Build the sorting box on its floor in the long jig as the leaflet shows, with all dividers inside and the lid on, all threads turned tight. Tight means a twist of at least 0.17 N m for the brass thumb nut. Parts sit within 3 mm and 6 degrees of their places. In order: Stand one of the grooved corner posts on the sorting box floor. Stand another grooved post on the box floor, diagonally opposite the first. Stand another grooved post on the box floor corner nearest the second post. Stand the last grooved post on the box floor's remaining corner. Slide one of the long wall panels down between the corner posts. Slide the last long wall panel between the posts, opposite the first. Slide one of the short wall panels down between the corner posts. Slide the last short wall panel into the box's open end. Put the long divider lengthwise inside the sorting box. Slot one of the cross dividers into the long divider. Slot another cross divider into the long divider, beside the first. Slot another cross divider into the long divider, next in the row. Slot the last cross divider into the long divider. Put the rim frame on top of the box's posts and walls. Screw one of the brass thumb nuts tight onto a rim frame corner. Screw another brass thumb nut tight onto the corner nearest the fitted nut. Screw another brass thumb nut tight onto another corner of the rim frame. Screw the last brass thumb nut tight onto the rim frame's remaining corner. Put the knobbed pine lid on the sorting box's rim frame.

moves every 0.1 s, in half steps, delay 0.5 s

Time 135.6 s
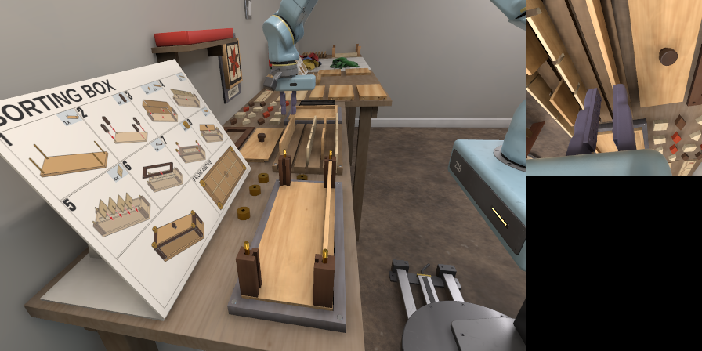C527 R512557446501600500403500522015e554453401

R500524500
R500530500
R502526499
R504522499
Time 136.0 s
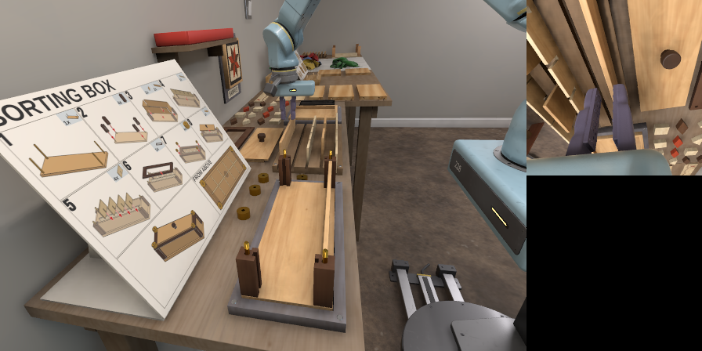C527 R512558446500600500403500522015e554453402

R504520499
R503512497
hold
hold
